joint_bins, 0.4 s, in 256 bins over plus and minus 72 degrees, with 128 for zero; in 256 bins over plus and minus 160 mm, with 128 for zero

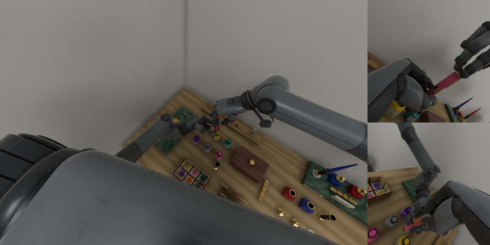R joints 53 58 -64 124 88 -53 -28, 436 -17 232, 1 0 -100, -11 99 0, 5, tips 17 35 123, 24 56 125, 6 58 124, -13 40 60. L joints -7 18 -20 96 112 -44 -10, 440 -12 143, -17 -99 -1, -99 17 -1, 8, tips 17 -34 124, 24 -58 125, 6 -59 124, -14 -42 56. Torso joints 791. Base. Head 20 60. Camera 113 23 729, 47 17 -87, 34 -94 0

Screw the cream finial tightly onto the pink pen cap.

123 132 126 136 104 135 161 0 128 128 128 128 128 128 128 128 128 128 129 127 128 128 128 128 128 128 128 0 128 128 128 128 128 128 128 128 128 128 128 128 128 128 128 128 128 128
